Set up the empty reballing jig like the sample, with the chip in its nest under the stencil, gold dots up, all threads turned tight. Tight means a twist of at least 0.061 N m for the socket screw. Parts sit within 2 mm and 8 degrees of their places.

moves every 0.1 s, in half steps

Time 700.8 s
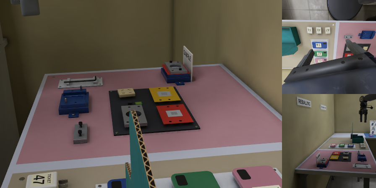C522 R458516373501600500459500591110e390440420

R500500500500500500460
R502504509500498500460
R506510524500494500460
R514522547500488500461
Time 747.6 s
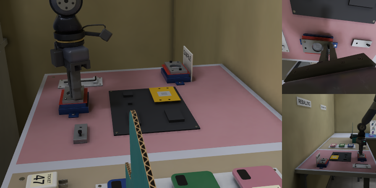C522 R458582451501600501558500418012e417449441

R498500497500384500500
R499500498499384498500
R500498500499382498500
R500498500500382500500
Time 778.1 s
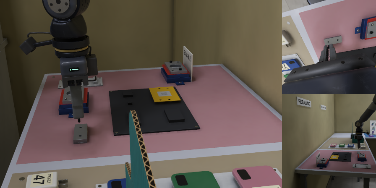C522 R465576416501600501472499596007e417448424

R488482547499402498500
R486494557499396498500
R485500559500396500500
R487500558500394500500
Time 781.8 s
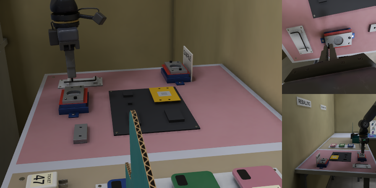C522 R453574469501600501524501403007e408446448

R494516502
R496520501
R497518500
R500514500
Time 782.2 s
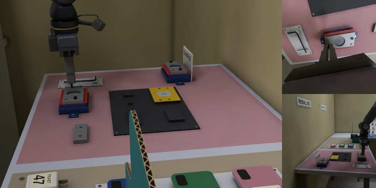C522 R452579470501600501524500403007e411448450

R500512500
R500514500
R500514500
hold
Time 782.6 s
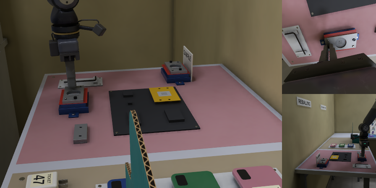C522 R452581470501600501524500403007e414449451

hold
R499502498500550500500
R500502497501600502500
R500502497501618502500
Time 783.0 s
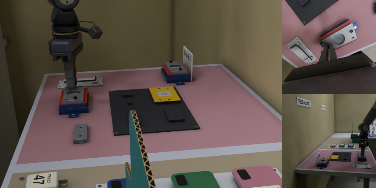C522 R452581470501600501477501403007e414449451

R500502497500620500500
R498502497500618500500
R498502497500618500500
R498502497500620500500
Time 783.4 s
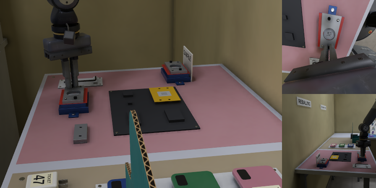C522 R452581470501600501410502456007e414449451

R498502497500622500500
R498502497501622502500
R498502497501618502500
R498502497501618502500
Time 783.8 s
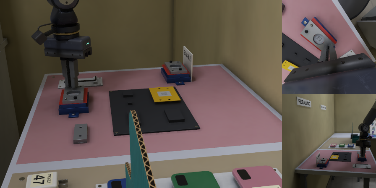C522 R452581470501600501410501544007e414449451

R496502498500618500500
R496502498500618500500
R496500498501620502500
R496500498501618502500
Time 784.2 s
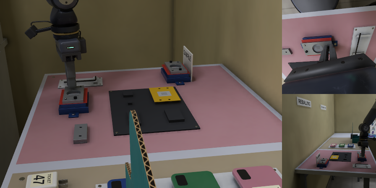C522 R452581470502600501479499598007e414449451

R496500498501618502500
R497500500501618502500
R497500500501618502500
R497500500501618502500
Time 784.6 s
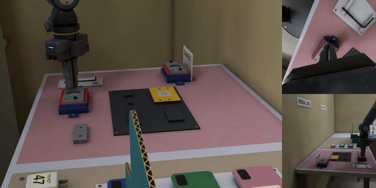C522 R452581470501600501562499578007e414449451

R497500500503620500500
R497500500503620500500
R497500500501620502500
R499500498501620502500
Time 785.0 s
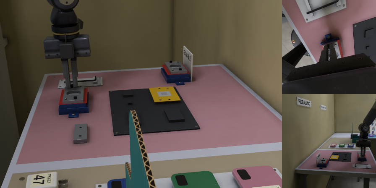C522 R452581470501600501600499500007e414449451

R499500498501620502500
R499500498500620500500
R499500498500610500500
R499500498500568500500
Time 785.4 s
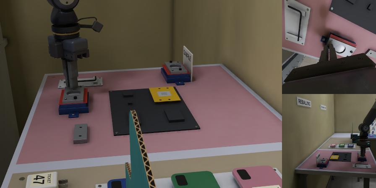C522 R452581470501600501572500430007e414449451

hold
R500500500500504500500
hold
hold
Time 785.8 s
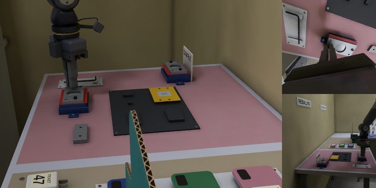C522 R452581470501600501564500423007e414449451

R499500498500450500510
R498500497500400500506
R499500498500384500500
R500498500500384500500
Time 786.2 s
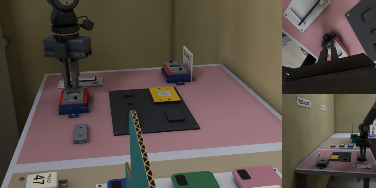C522 R452582470501600501598499483013e414449451

R499498498500384500500
R499500498500382500500
R499500498500382500500
R500498500499382498500
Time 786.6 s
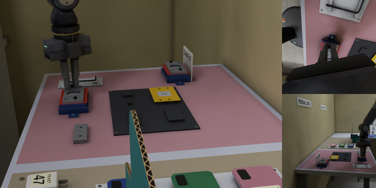C522 R452581470501600501575499566013e414449451

R500498500499382498500
R499500498500382500500
R499500498500382500500
R499498498500382500500
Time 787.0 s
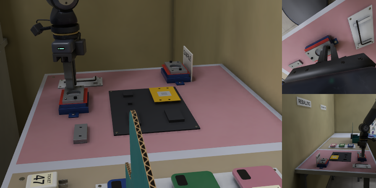C522 R452581470501600501495499600013e414449451

R500498500500380500500
R502500499499382498500
R499500498499384498500
R499500498498382501500
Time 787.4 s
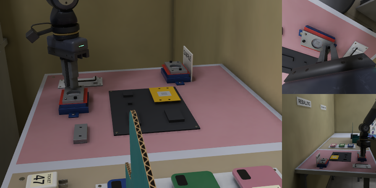C522 R452581470501600501419500559013e414449451

R499498498500382500500
R499498498499382498500
R499498498499382498500
R500500500500382500500
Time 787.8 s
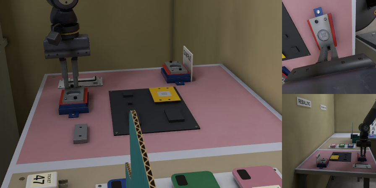C522 R452581470501600501401501483013e414449451

R500500500500384500500
R499500498499382498500
R499498498499384498500
R500498500500398500487
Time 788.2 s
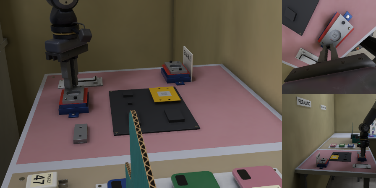C522 R452581470501600501459501409013e414449451

R502500499500482500500
R500500497500570500500
R499500498500610500500
R499500498500616500500
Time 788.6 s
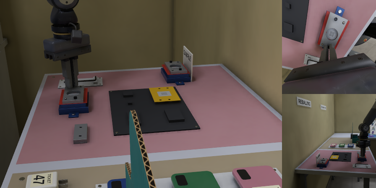C522 R452581470501600501421502438007e414449451

R499500498501620502500
R498500497501620502500
R498500497500616500500
R498500497500616500500
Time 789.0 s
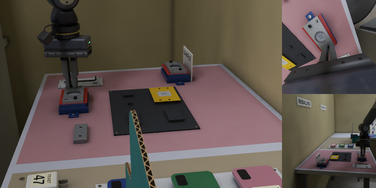C522 R452581470501600501403501524007e414449451

R498498497501618502500
R498498497501618502500
R498498497500616500500
R498498497500616500500
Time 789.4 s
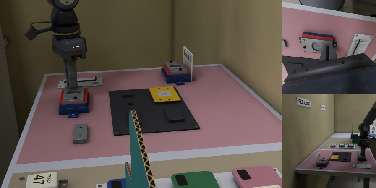C522 R452581470502600501458500591007e414449451

R496498498501618502500
R496498498501618502500
R496498498501616502500
R496498498501618502500
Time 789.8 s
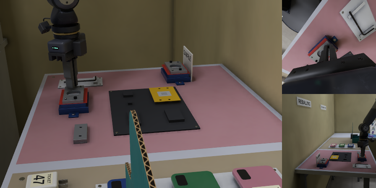C522 R452581470501600501544499590007e414449451

R496498498501618502500
R497498500501618502500
R497498500501618502500
R497498500500616500500
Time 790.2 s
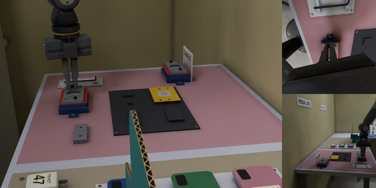C522 R452581470501600501598499521007e414449451

R497498500500618500500
R497498500502618499500
R497498500503618500500
R499498498503610500500
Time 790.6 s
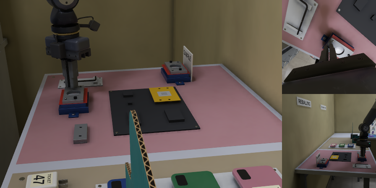C522 R452581470501600501578500438007e414449451

R499498498500568500500
R499498498500524500500
R499498498500504500500
hold
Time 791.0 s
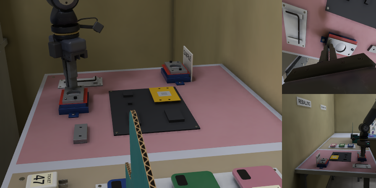C522 R452581470501600501564500423007e414449451

hold
R499498498500450500510
R499498498500400500506
R500498500500384500500
